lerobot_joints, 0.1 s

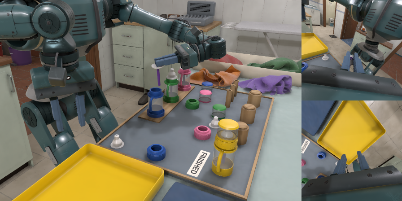R joints 122 79 -117 113 -83 92 -113, 381 -384 1015, 0 0 -100, -56 -83 0, 34. L joints 65 30 -71 79 -33 97 -87, 370 43 1027, -77 -61 -18, -63 77 7, 11. Torso joints 404. Base. Camera 755 -716 1291, -43 79 -43, 88 48 0
{"right_j1.pos": 121.6, "right_j2.pos": 79.3, "right_j3.pos": -116.7, "right_j4.pos": 113.2, "right_j5.pos": -82.8, "right_j6.pos": 91.9, "right_j7.pos": -113.0, "right_grip.pos": 31, "left_j1.pos": 65.0, "left_j2.pos": 30.2, "left_j3.pos": -71.4, "left_j4.pos": 78.7, "left_j5.pos": -32.5, "left_j6.pos": 96.9, "left_j7.pos": -86.5, "left_grip.pos": 10, "t1.pos": 404.3, "forward.pos": 0.0, "left.pos": 0.0, "turn_left.pos": 0.0}

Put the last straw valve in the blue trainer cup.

{"right_j1.pos": 121.5, "right_j2.pos": 79.3, "right_j3.pos": -116.7, "right_j4.pos": 113.2, "right_j5.pos": -82.8, "right_j6.pos": 91.9, "right_j7.pos": -113.1, "right_grip.pos": 31, "left_j1.pos": 62.5, "left_j2.pos": 30.4, "left_j3.pos": -70.5, "left_j4.pos": 78.4, "left_j5.pos": -30.6, "left_j6.pos": 100.8, "left_j7.pos": -90.5, "left_grip.pos": 6, "t1.pos": 404.4, "forward.pos": -0.1, "left.pos": 0.1, "turn_left.pos": 0.0}
